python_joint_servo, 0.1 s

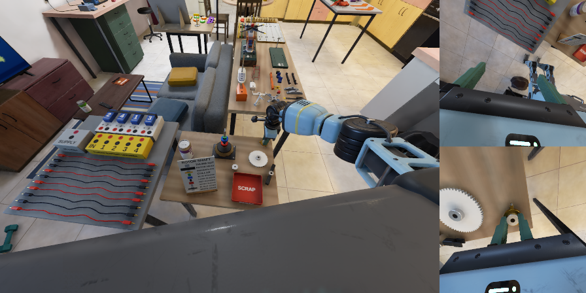R joints 89 31 -92 48 -96 66 -54, 601 -330 23, 0 0 -100, 96 -29 0, 23. L joints 43 118 7 117 126 -100 27, 308 430 510, 0 0 -100, 0 -100 0, 110. Torso joints 432. Base. Head -9 55. Camera 170 -11 652, 57 -9 -82, -16 -99 0
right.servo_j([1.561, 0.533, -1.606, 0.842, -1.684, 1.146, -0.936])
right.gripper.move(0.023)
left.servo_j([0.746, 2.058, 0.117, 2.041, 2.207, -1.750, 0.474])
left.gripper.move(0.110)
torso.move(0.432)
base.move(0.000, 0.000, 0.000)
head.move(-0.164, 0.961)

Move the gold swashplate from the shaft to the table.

right.servo_j([1.558, 0.535, -1.608, 0.848, -1.687, 1.141, -0.931])
right.gripper.move(0.011)
left.servo_j([0.742, 2.062, 0.122, 2.038, 2.210, -1.750, 0.474])
